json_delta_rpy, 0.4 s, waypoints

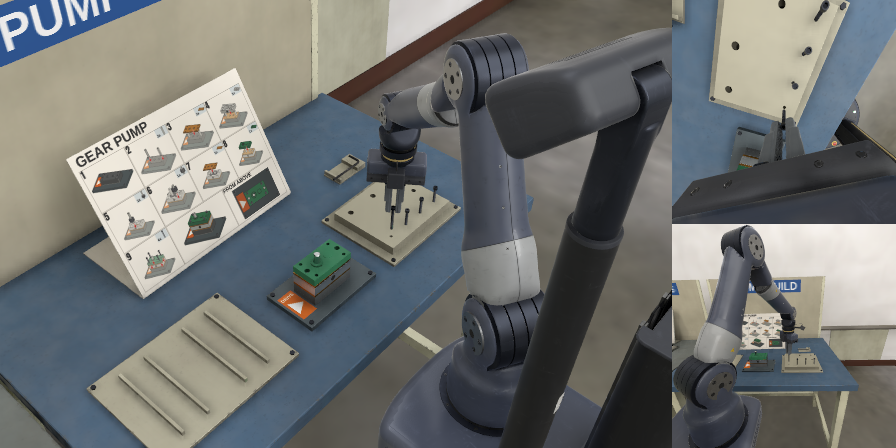R 439 -209 113, 0 0 -100, -80 -60 0, 8. Base. Camera -222 700 1081, 49 -55 -67, -74 -68 2

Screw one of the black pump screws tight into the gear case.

{"arm": {"position": {"x": -5.0, "y": 49.7, "z": 50.0}, "rotation": {"roll": 0.3, "pitch": 0.2, "yaw": 13.5}, "grip": 0.00}, "base": {"forward": 0.2, "left": 0.6, "turn_left": 0.0}}
